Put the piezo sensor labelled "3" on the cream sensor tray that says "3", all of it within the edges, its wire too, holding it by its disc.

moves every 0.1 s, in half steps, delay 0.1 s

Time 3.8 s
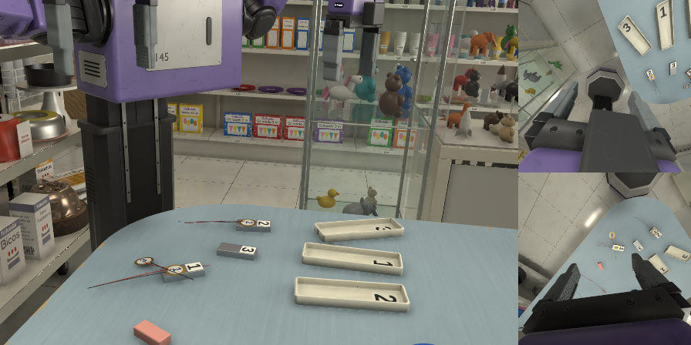C520 R453526401500600500571500571094e378504418 L538535469500600500429500429094e529455548

hold
R502506501500490500500
R501516503500474500500
R502528505500456500500
R504536506500440500500
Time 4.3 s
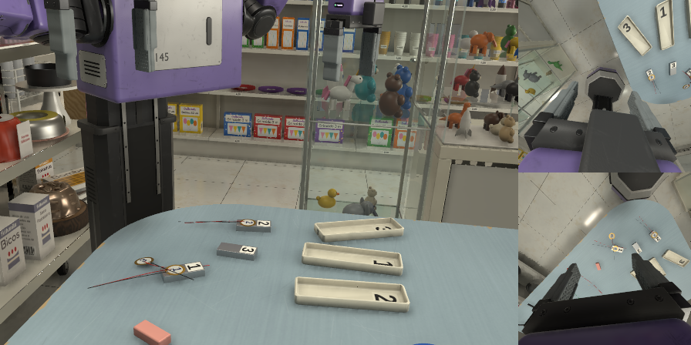C520 R453528401500600500560500580094e378505418 L538535469500600500429500429094e529455548

R506542507500430500500
R506544507500426500500
R506546507500426500500
R506544507500426500500
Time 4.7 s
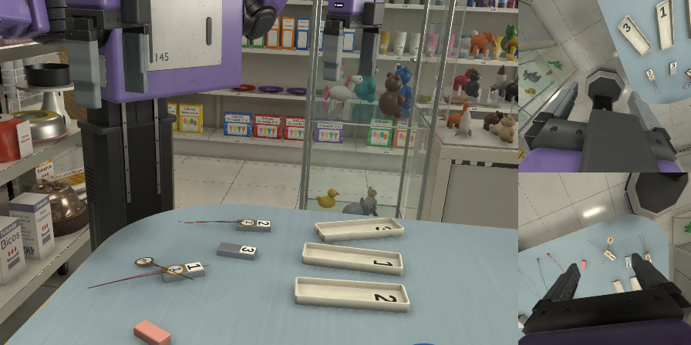C520 R454535402500600500523500597094e377506419 L538535469500600500429500429094e529455548

R504546506500426500500
R504544506500424500494
R504544506500426500500
R506544507500426500493
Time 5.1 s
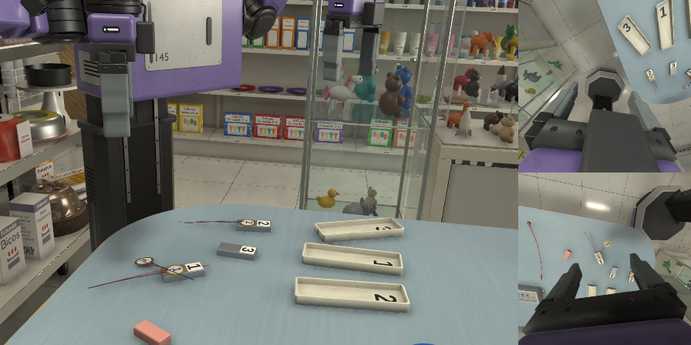C520 R455544403500600500474500597088e375508419 L538535469500600500429500429094e529455548

R506546507500426500500
R506546507500426500494
R506544507500426500500
R504544506500426500493
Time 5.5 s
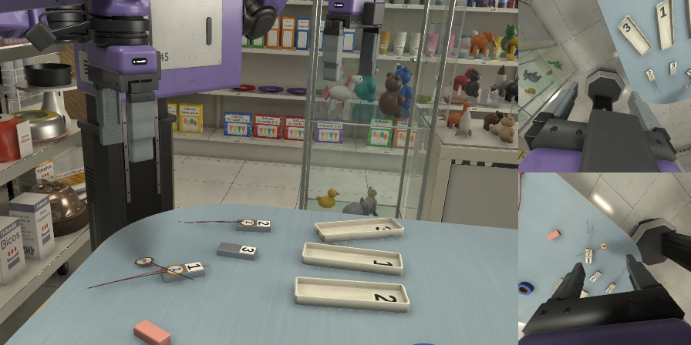C520 R456554405499600500428500569075e375510419 L538535469500600500429500429094e529455548

R504544506500426500500
R504546506501426498493
R505546504501426498500
R505544504500424500494e499514497
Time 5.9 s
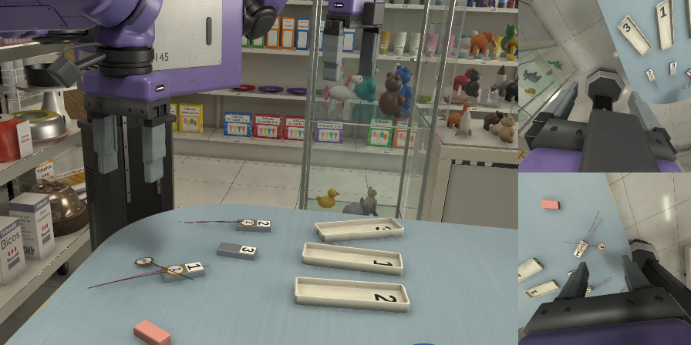C520 R457562406500600500404500527061e375511419 L538535469500600500429500429094e529455548

R503544503500424500500
R504546506500426500493
R505546504501426498500
R502544505500426500493
